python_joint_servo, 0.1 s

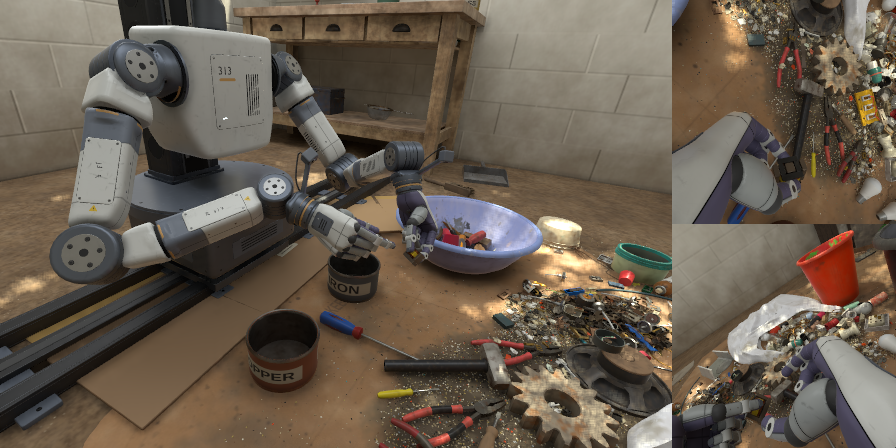R joints 18 33 -50 122 -22 -58 134, 546 -63 275, 60 70 -39, 77 -64 3, 34, tips 15 13 124, 15 80 125, 6 44 75, -10 40 66, -21 39 60. L joints 33 13 -32 95 32 -82 115, 602 5 228, 16 -85 -50, -48 -51 71, 11, tips 15 -28 124, 15 -63 125, 6 -45 63, -10 -42 56, -22 -41 51. Torso joints 40. Base. Camera 764 -627 577, -45 79 -42, 86 51 5
right.servo_j([0.321, 0.582, -0.864, 2.129, -0.380, -1.008, 2.335])
right.gripper.move(0.034)
right.move_thumb(0.015, 0.013, 0.124)
right.move_index(0.015, 0.080, 0.125)
right.move_middle(0.006, 0.044, 0.075)
right.move_ring(-0.010, 0.040, 0.066)
right.move_little(-0.021, 0.039, 0.060)
left.servo_j([0.577, 0.221, -0.567, 1.666, 0.567, -1.435, 1.999])
left.gripper.move(0.011)
left.move_thumb(0.015, -0.028, 0.124)
left.move_index(0.015, -0.063, 0.125)
left.move_middle(0.006, -0.045, 0.063)
left.move_ring(-0.010, -0.042, 0.056)
left.move_little(-0.022, -0.041, 0.051)
torso.move(0.040)
base.move(0.000, 0.000, 0.000)

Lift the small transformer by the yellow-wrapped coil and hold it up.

right.servo_j([0.323, 0.582, -0.864, 2.131, -0.376, -1.011, 2.333])
right.move_index(0.016, 0.080, 0.125)
right.move_ring(-0.010, 0.040, 0.067)
left.servo_j([0.579, 0.216, -0.552, 1.677, 0.595, -1.464, 2.018])
left.gripper.move(0.000)
left.move_thumb(0.018, -0.060, 0.111)
left.move_index(0.021, -0.033, 0.111)
left.move_middle(0.006, -0.045, 0.062)
left.move_little(-0.021, -0.041, 0.052)
torso.move(0.039)
